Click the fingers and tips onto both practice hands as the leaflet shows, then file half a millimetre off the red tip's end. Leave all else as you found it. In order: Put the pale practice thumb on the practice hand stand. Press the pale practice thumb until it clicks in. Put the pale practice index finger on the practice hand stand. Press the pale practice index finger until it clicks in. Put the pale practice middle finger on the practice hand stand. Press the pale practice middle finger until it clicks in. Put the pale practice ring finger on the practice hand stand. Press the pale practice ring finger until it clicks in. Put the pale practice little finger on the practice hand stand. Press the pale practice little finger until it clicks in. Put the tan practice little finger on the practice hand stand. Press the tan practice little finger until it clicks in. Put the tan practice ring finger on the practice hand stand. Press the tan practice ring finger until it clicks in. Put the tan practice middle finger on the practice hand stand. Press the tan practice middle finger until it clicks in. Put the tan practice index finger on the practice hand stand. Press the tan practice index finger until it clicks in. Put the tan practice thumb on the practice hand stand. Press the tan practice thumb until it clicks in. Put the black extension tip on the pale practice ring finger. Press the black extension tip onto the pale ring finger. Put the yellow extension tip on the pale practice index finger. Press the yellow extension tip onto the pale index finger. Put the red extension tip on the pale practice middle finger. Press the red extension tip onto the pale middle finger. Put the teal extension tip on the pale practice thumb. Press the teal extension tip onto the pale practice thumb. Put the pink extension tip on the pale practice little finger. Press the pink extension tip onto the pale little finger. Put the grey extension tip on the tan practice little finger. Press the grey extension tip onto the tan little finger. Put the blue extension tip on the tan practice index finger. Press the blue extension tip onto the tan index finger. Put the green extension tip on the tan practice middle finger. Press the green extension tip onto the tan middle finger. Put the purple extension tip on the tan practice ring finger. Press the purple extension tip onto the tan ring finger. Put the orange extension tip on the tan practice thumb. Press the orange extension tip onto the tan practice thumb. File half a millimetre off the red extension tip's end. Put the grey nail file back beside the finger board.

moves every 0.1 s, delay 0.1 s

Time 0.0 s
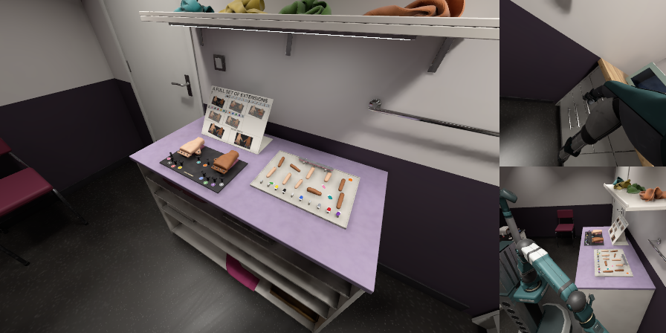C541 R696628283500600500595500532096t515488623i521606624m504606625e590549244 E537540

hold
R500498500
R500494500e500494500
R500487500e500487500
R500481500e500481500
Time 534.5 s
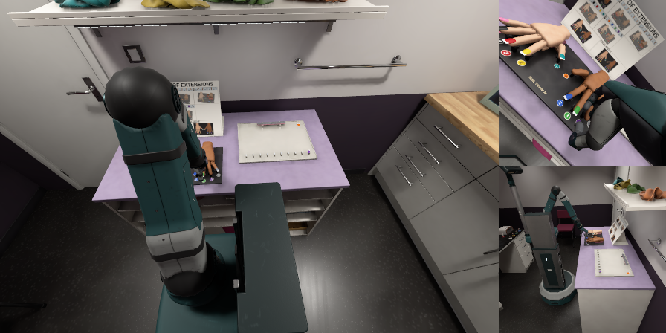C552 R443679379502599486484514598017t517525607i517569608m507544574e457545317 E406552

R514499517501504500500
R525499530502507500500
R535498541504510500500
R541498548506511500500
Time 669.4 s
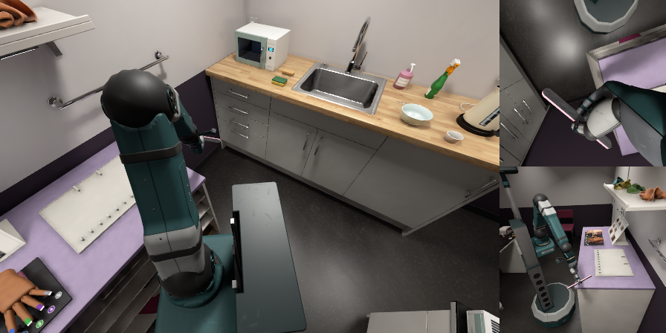C552 R441658416501534594481592466012t515532623i521559625m504560625e455547319 E405552

B500500424
B500500427
R500500500 B500500430
B500500434
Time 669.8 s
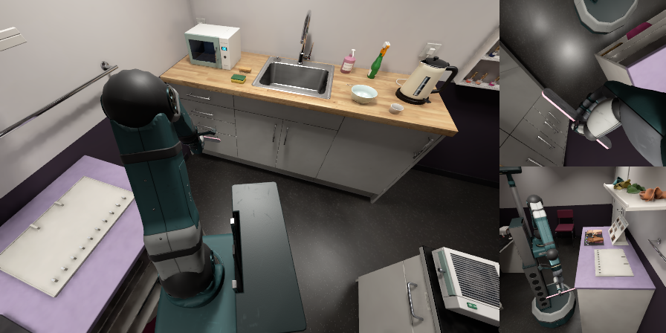C552 R441658416501534594481592466012t515532623i521559625m504560625e454547318 E405552

B500500439
R500500500 B500500444
B500500449
B500500454
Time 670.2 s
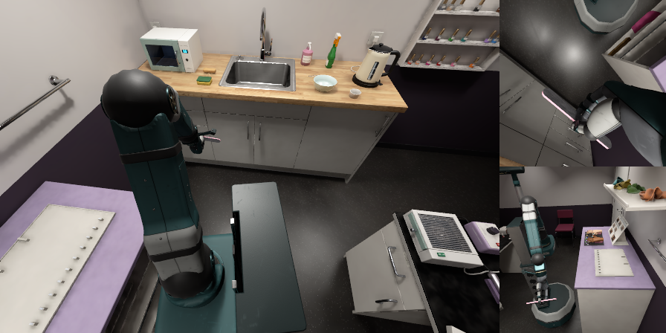C552 R441658416501534594481592466012t515532623i521559625m504560625e454547319 E405552

B500500459
B500500465
R499500500 B500500471
B500500477
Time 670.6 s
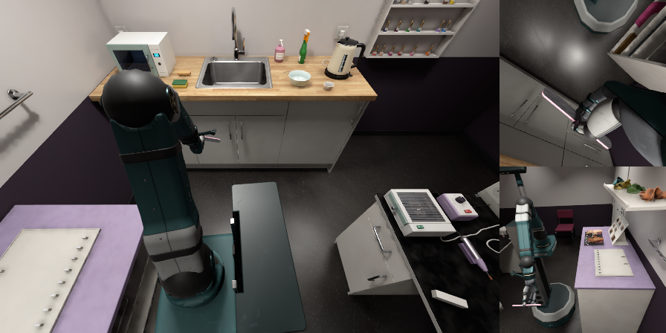C552 R441658416501534594481592466012t515532623i521559625m504560625e454547319 E405552

B500500483
R500500499 B500500489
hold
hold
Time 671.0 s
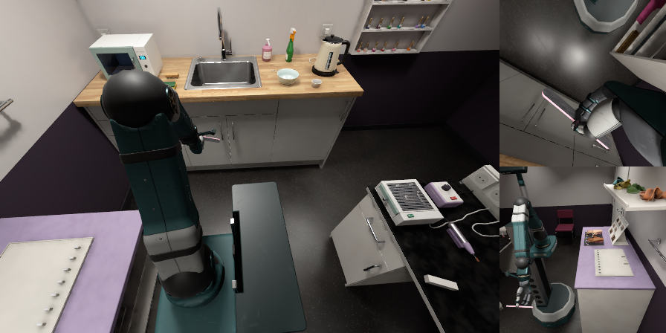C552 R440658416501534594480592466012t515532623i521559625m504560625e454547319 E405552

hold
B500500500 E505500
E522500
Rt503525491m500491496 E549500
E581500
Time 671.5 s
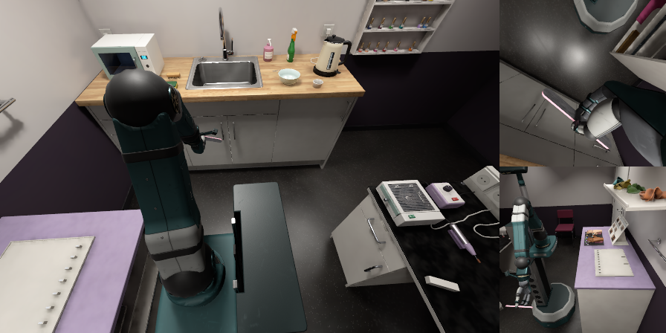C552 R445658417503534594480592467012t515532623i521559625m504560625e456547320 E406552

E611500
E635500
E651500
E659500
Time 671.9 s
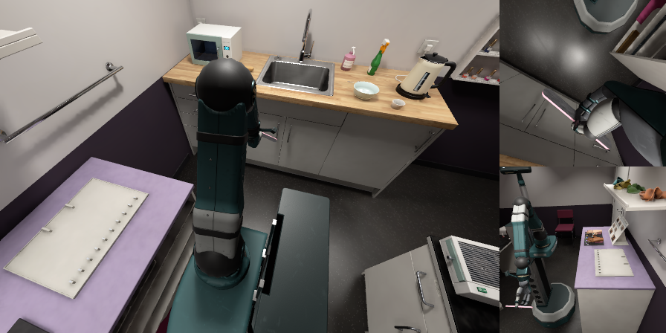C552 R524658422541534585468592478012t515532624i521559625m504560625e494547329 E430552

E658500
E648500
E629500
E603500
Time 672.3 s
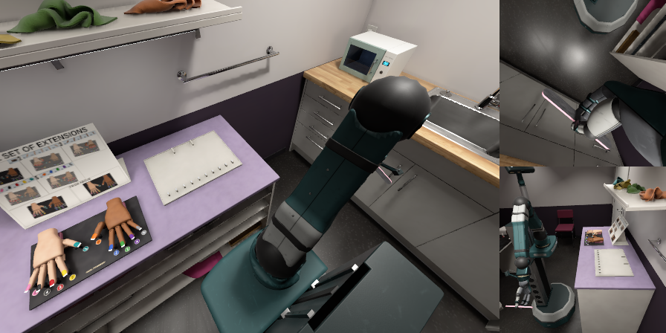C552 R645658353588534534462592506012t515532624i521559625m504560625e560547305 E473552

E572500
hold
hold
hold
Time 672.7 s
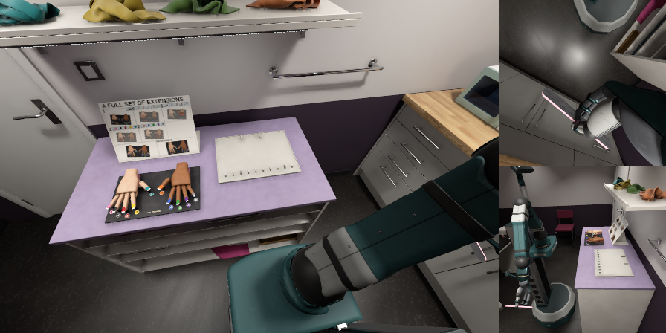C552 R675658302594534506465592517012t515532624i521559625m504560625e578547282 E491552

hold
hold
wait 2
R492501507501500500500
R482502517503500501500
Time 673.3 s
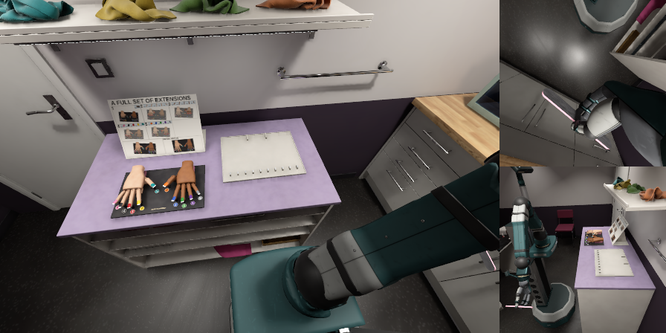C552 R675658300594534505465592518012t515532624i521559625m504560625e579547281 E492552

R468503530506502502500
R456503540510503503500
R448502547512504504500
R445501551513505506500
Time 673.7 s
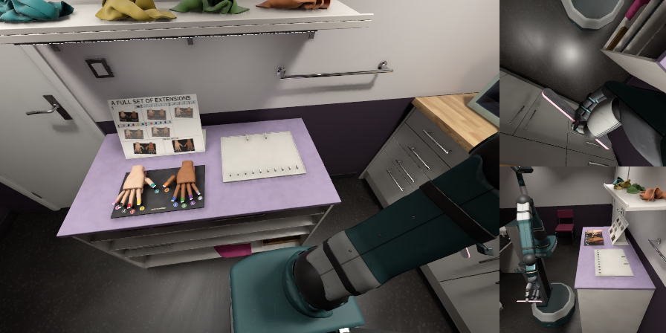C552 R663659312593536506464589527012t515532624i521559625m504560625e573545285 E492552

R444502553513505507500
R444502554513504508500
R443501554513504509500
R443500555512504510500
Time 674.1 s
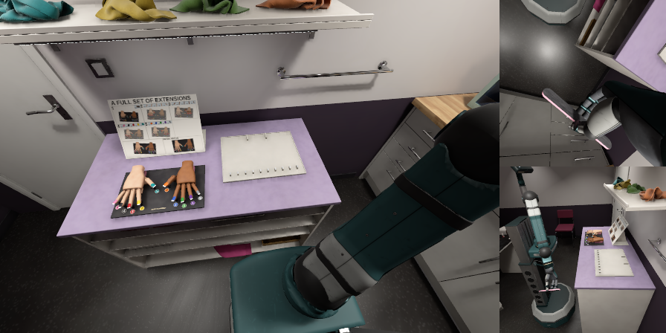C552 R637660335589545507457577548012t515532624i521559625m504560625e561541290 E492552

R442501554512503511500
R442501554511503511500
R442500555510503512500
R442500555510504513500
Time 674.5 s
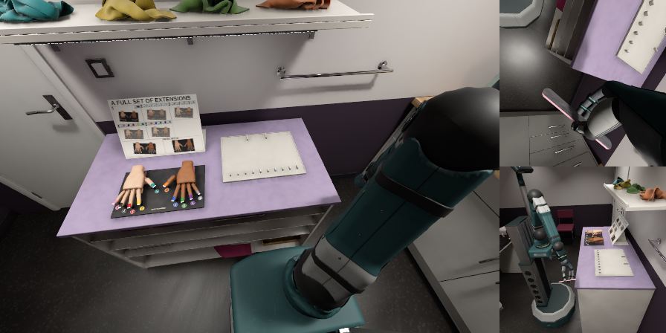C552 R614661357582557510450560562012t515532624i521559625m504560625e554541296 E492552

R441501554509505514500
R440501554508505514500
R440501554507505514500
R441500554507506515500
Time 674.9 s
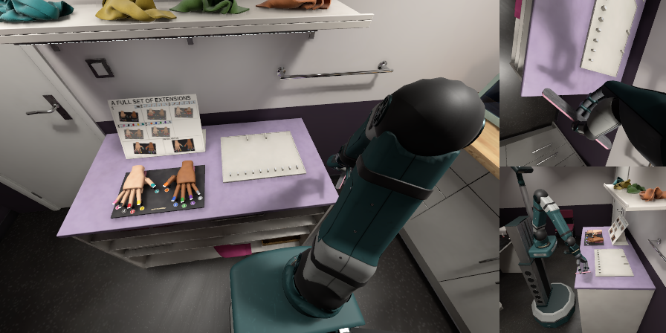C552 R593662376571569512446544571012t515532624i521559625m504560625e550542302 E492552

R441500554506507515500
R441500553505508516500
R441500553504509516500
R441501553504510516500
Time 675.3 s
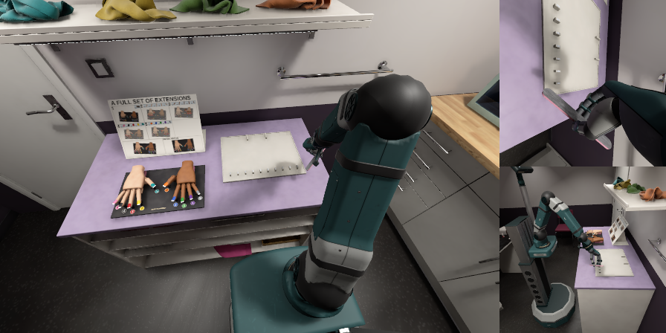C552 R570662398556582511446526580012t515532624i521559625m504560625e545546312 E492552

R442501552503511516500
R442501552502511516500
R442500553502512516500
R443501553502513516500
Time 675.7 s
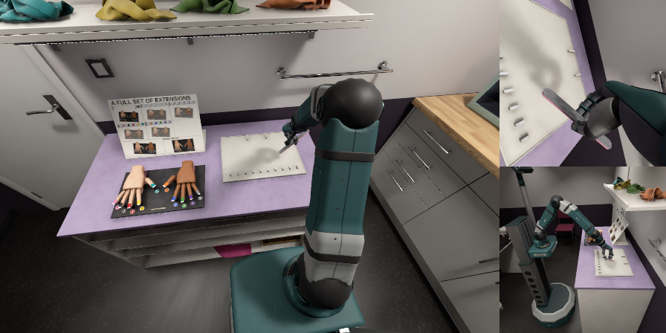C552 R543663423535594505457511590012t515532624i521559625m504559625e536557328 E492552

R444501552501514516500
R445502551501514516500
R449504547501513515500
R455508541501512513500
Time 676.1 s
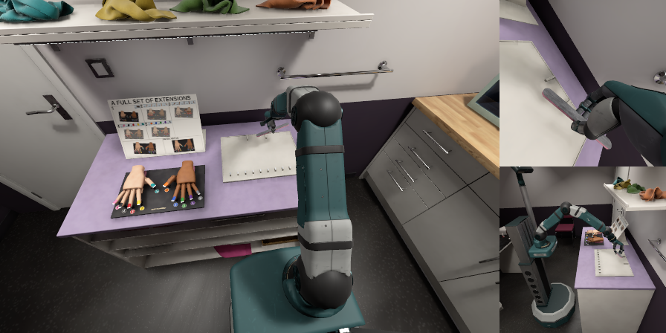C552 R522664442516599501473503596012t515532624i521559625m504559625e531568337 E492552

R466515531501508509500
R477522521501504505500
R485527514501502503500t503526490i499484494m500492497
R489529510
